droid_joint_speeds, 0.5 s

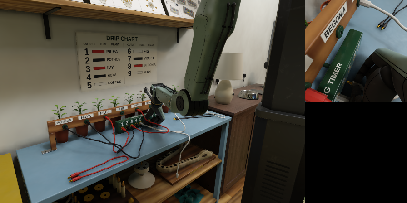R joints 34 10 82 -4 -72 82, 548 -288 797, 46 34 -82, -21 -86 -47, 0, tips 21 42 129, 24 67 132, 8 54 76, -13 52 67. Torso joints 744. Base. Camera -109 573 1263, 56 -78 -28, -81 -59 1

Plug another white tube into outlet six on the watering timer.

[0.00, 0.00, 0.00, 0.00, 0.00, 0.00, 1.00, 0.000, 0.000, 0.000, 0.000, 0.000, 0.000, 0.000, 0.000, 0.000, 0.000, 0.000, 0.000, 0.000, 0.000, 0.000, 0.000]
